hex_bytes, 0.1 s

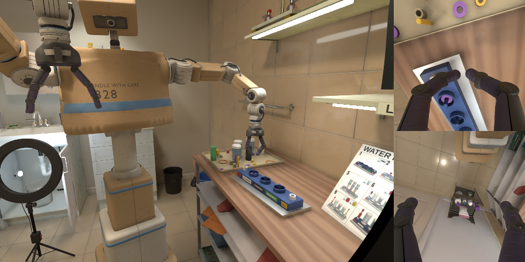R -333 46 540, 0 100 0, 86 0 52, 126, tips 0 -74 146, 0 74 147. L 296 368 1068, 0 100 0, 100 0 8, 7, tips 0 18 143, 0 -6 142. Base. Camera 1286, 0 22 98, 100 2 0

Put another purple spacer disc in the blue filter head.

8008008008008008000008008008008008008008C580481F803800835FCB8008008008007F27FF800800800
